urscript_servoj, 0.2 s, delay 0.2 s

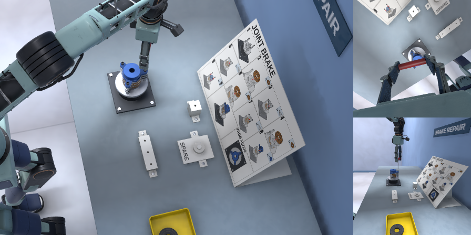R joints 14 34 48 87 -26 70 -118, 529 172 1045, 0 1 -100, -40 -92 -1, 78. Torso joints 353. Base. Camera 278 -641 2384, 19 39 -90, 96 -25 9
servoj([0.2411, 0.5973, 0.8358, 1.5160, -0.4487, 1.2248, -2.0680])
rq_move(111)
set_torso([0.353])
set_base([0.000, 0.000, 0.0000])

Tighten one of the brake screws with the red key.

servoj([0.2400, 0.6003, 0.8305, 1.5297, -0.4532, 1.2056, -2.0626])
rq_move(130)
